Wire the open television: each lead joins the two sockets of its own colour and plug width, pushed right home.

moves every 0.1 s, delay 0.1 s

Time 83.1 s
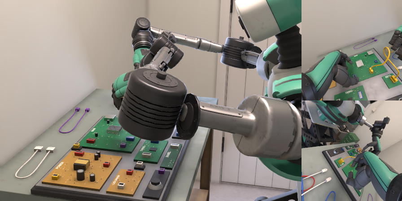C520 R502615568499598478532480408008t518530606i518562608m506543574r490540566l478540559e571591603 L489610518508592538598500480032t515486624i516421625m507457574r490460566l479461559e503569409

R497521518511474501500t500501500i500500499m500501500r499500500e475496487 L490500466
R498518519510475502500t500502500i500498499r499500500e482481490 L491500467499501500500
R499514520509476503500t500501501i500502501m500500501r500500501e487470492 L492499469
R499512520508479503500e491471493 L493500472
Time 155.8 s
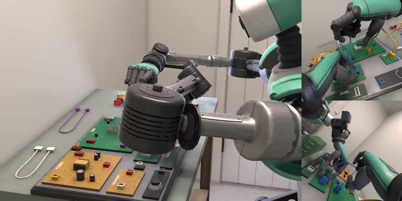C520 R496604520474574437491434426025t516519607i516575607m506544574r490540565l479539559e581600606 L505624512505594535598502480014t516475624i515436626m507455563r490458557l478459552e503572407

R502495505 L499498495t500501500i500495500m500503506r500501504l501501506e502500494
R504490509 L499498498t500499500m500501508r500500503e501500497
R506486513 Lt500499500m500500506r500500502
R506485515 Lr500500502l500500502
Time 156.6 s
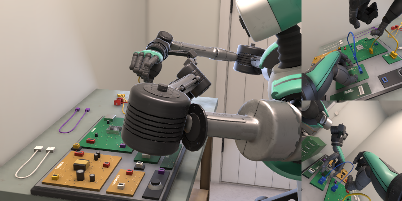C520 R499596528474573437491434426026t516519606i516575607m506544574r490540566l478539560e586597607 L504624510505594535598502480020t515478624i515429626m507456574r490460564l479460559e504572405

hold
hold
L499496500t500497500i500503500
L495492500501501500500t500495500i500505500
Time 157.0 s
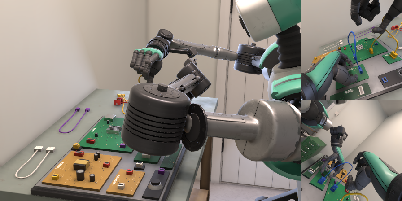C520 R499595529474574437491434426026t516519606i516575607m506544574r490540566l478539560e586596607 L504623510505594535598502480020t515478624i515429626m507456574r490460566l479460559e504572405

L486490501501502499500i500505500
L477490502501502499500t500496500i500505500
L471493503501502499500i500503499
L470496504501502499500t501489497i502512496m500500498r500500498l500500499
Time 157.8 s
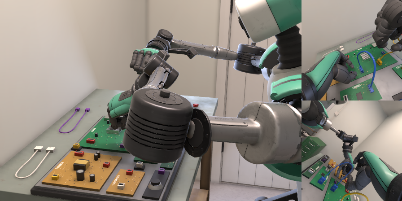C520 R499595529474573437491434426026t516519606i516575607m506544574r490540566l478539560e586596608 L488619512509593536597500476000t516462622i517447622m506456573r490460564l478461558e505573402

R501500500
L500500500501500500500r500500502l500500502
Lr500500501l500500501
hold
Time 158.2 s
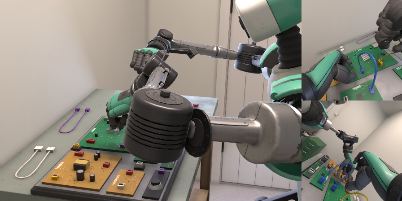C520 R499595529474574437491434426026t516519606i516575607m506544574r490540566l478539560e586596608 L488619512509593536597500476009t515470624i515436625m506456574r490460566l479461560e505573402

hold
L501501503
L502503507
L503505513
L503506516
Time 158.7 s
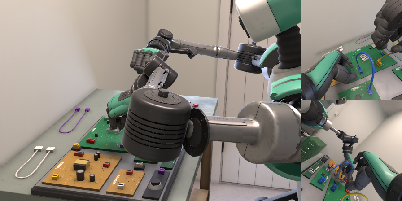C520 R499595529474574437491434426026t516519606i516575607m506544574r490540566l478539560e586596608 L488620515509593536597500476009t515471624i515436625m506456574r490460566l479461560e503573405

L503505514
L502503509
L501501504
hold
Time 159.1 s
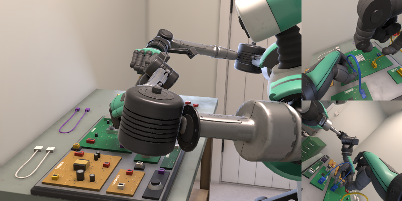C520 R499595529474574437491434426026t516519606i516575607m506544574r490540566l478539560e586596608 L489622519509593536597500476009t515471624i515436625m506456574r490460566l479461560e502574410

hold
Lt500495500i500504500
hold
Lt500495500i500504500
Lt500496500i500504500
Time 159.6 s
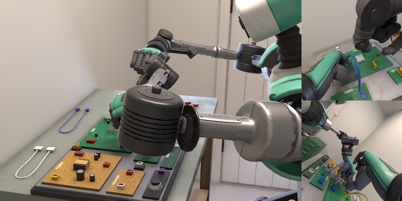C520 R499595529474573437491434426026t516519606i516575607m506544574r490540566l478539560e586596608 L489622519509593536597500476003t515466624i516440625m506456574r490460566l479461560e502574410

Lt500496500i500504500
Lt500496500i500504500
Lt500496500i500505500
Lt500496500i500505500
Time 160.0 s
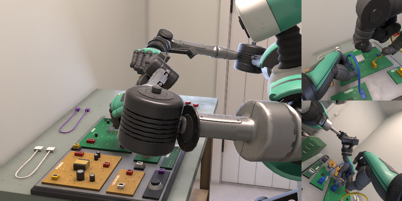C520 R499595529474573437491434426026t516519606i516575607m506544574r490540566l478539560e586596608 L489622519509593536597500476000t515462624i516444626m506456574r490460566l479461560e502574410

Lt500495500i501505500
Lt500494500i501506499
Lt500493499i501507498
Li500503499
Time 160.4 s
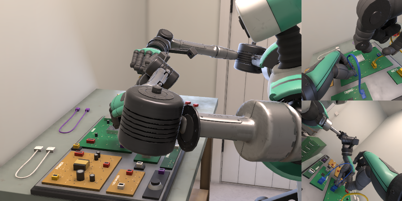C520 R499595529474574437491434426026t516519606i516575607m506544574r490540566l478539560e586596608 L489622519509593537597500476000t515460626i516445626m506456574r490460566l479461560e502574409

Lt501491497i502510497m500500499r500499499l500500499
Lt501484494i503517494m500500497r500500497l500500497
Lt502480491i504522491l501500497
Lm500500497r500500497
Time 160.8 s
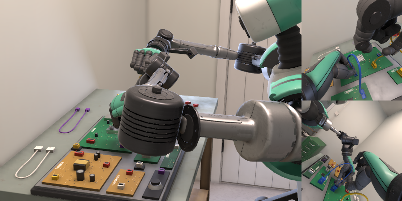C520 R499595529474574437491434426026t516519606i516575607m506544574r490540566l478539560e586596608 L489622519509593537597500476000t515461625i517446626m506456572r490460564l479461557e502574410

Lt502479492m500500497r500500497l501499497
Lm500500497r500500497
L500501500m500500497r500500497
L500502500m500500497r500500497l500500498
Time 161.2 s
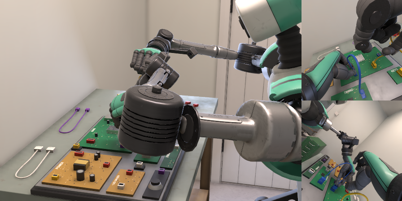C520 R499595529474573437491434426026t516519606i516575607m506544574r490540566l478539560e586596608 L489622519509593536597500476000t515461625i516447626m506456569r490460561l479460555e502574410

L500504500m500500497l500500498
L500506500m500500497r500499497l500500498
L501508500m500500497l500499498
L501509499
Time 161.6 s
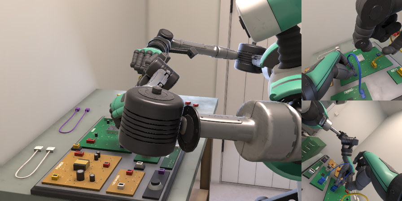C520 R500595529474573437491434426026t516519606i516575607m506544574r490540566l478539560e586596608 L489622519509593537597500476000t515461625i516447626m506456565r490459557l479460552e502574410

L501511498m500499498r499499499
L501513499l500499499
L501516498r500498499e500501500
L501520498e499504500
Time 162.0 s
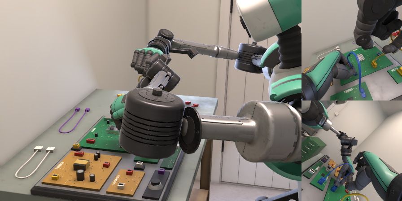C520 R500595529474574437491434426026t516519606i516575607m506544574r490540566l478539560e586596608 L489623519508592538597501476000t516459625i517449626m506455563r490458556l478458551e502574409

L501521498r500498499
hold
hold
hold
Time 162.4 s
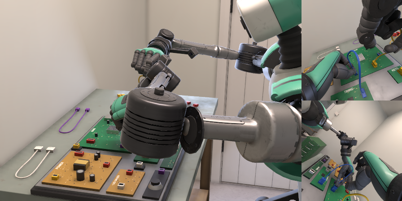C520 R500595529474573438491434426026t516519606i516575607m506544574r490540566l478539560e586596608 L489623518508592538597501476000t516459625i517448626m506455563r490457556l478458551e502575408

R498499503501500500500t500502500i500497500 L501516500t501482493i503518493
R498496505502500499500t500501500i500498500 L501512500t500492496i501508497m500500502r500501502l500501501
R499493507504500498500t501504499i501496499m500500498r500500498l500500498 L501506500t499512500i499488501m500501507r500502506l501502505
R501489509505499498500t501501500i500500501m501500500r500500499l501500500 L502500499t499524500i498470501m500501507r500504507l500501506
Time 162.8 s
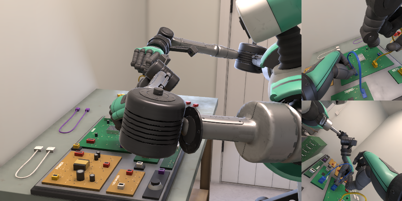C520 R500594531475576440490436424023t516520606i517573607m506544574r490540566l478539560e586595608 L489623518509592537597500476000t516463625i517449625m506456565r490458558l478459552e502574408

R503486511506499498500t500502500i500497500m500500499l500500499 L502495495t499525499i498467500m500500506r500502507l501502507
R505484513507499497500t500499501i500500501m500500501r500500501l500500501 L499486490499500501500t499519499i499471495m500500506
R505484513508499497500t500501500 L497477485498500501500t500508499i500491497m500500502r500499503
R504484512508499497500i500501500 L496468483497500501500t500501500i500501500m500500503r500500502l500500501e509483487
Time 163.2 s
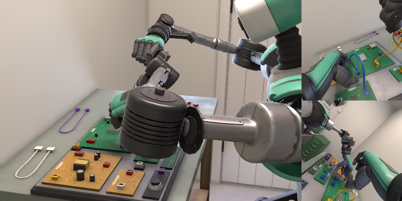C520 R501588536478582447489445418021t517521606i517571608m506544574r490540566l478539559e584591608 L489618514509593535597500476035t515486624i515415624m506456573r490460565l479461559e504573405

R502484511508499497500 L496456483496500501500e510478489
R503483511508499497500e495493499 L496447483494500501500i500504501e510476493
R503483511508500497500e491489498 L497443484493500501500e509476498
R502483511508500497500e491488497 L497442486493500501500e509476502
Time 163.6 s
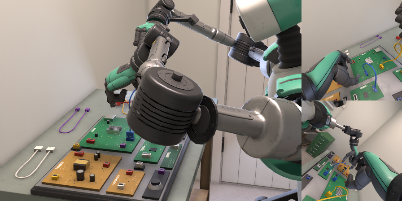C520 R503581542482589457488455412020t517522606i517572608m506544574r490540566l478539560e581587607 L487597507507596528597500476032t515486624i515420625m506456574r490460566l479461559e508563402

R502484509507499497500e490488497 L498445488493501502500e508477505
R502486507506499497500 L498453489494501502500e507480506
R502491505504499498500 L499468492496500501500
R501494503503500499500 L499479495497500500500
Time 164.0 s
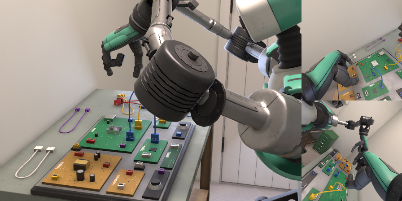C520 R504575545486593465487463408020t517522606i517572608m506544574r490540566l478539560e578582606 L485577502505598520597500475032t515486624i515421625m506456574r490460566l479461559e511554403

R500499502 L500491497
R500499501500500500500
L499500500
hold
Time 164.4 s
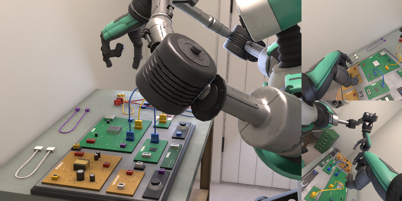C520 R504575546486593466487464407020t517522606i517572608m506544574r490540566l478539560e577582606 L485575501505598518597500475032t515486624i515421625m506456574r490460566l479461559e511554404

hold
R500501500 L500501500
Re501498500 L500502500e502496498
R500501500e503495499 Le503493498
Re505491499 Le503491497
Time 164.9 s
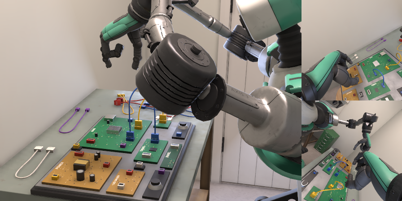C520 R504575546487593466487464407020t517522606i517572608m506544574r490540566l478539560e578581606 L485575501505598518597499475032t515486624i515421625m506456574r490460566l479461559e512552404

Re507489499 L500501500e503490497
R500502500e508487499 Le504488497
Re508485499 Le504486497
Re509483498 Le505485497
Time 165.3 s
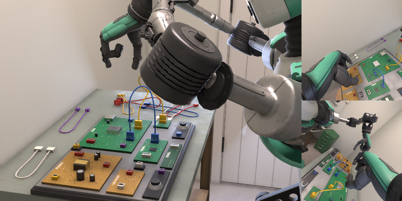C520 R504575546486593466487464407020t517522606i517572608m506544574r490540566l478539560e581576605 L485575501505598518597500475032t515486624i515421625m506456574r490460566l479461559e513547402

Re509481498 Le505483497
Re509481498 Le505483497
Re508482498 L500501500e505484498
Re506484498 L499501500e504486498
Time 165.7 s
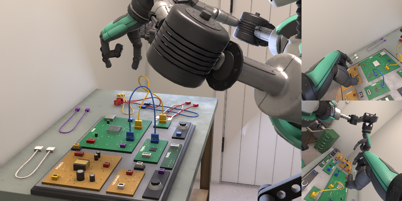C520 R504575546486593466487464408020t517522606i517572608m506544574r490540566l478539560e585568604 L485575501505598518597500475032t515486624i515421625m506456574r490460566l479461559e516540401

R500501500e505486497 Le504487499
Re506484497 Le504485499
Re506481497 Le505483499
Re505482497 L501500499e504483499
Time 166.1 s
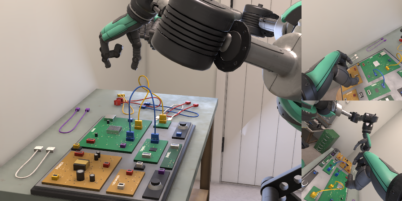C520 R504575546487593466487464408020t517522606i517572608m506544574r490540566l478539560e588561603 L485575501505598518597499475032t515486624i515421625m506456574r490460566l479461559e517533401

R501500500e505482497 L500499500e504483500
Re504484497 Le503485500
R500500500
Re501492499 L500500500500499501500e502493500
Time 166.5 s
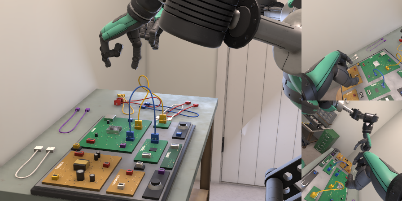C520 R504575546487593466487464408020t517522606i517572608m506544574r490540566l478539560e590554602 L485575501505598518597499475032t515486624i515421625m506456574r490460566l479461559e519527401

R500499500e501492499 Le502493500
Re501493499 L500496500
hold
hold
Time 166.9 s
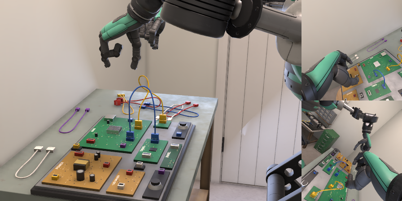C520 R504575546487593466487464408020t517522606i517572608m506544574r490540566l478539560e590552602 L485575501504598518597500476032t515486624i515421625m506456574r490460566l479461559e519525401

hold
hold
hold
B500499500
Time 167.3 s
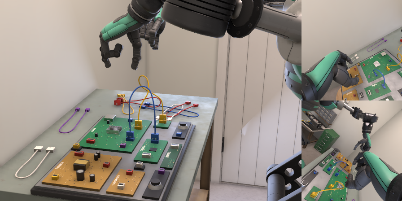C520 R504575546487593466487464408020t517522606i517572608m506544574r490540566l478539560e590552602 L485575501504598518597500476032t515486624i515421625m506456574r490460566l479461559e519525401

B503492500
B509480500
R500501503500500500500 B516466500
B520455500
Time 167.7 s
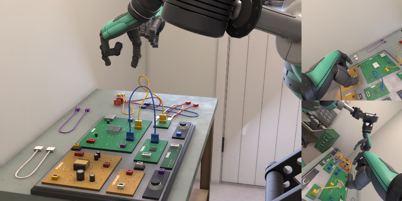C520 R503574552486593467487465407020t517522606i517572608m506544574r490540566l478539560e589552610 L484574508504598519597501476032t515486624i515421625m506456574r490460566l479461559e518525409

B523448500
B523447500
B522452500
B518461500
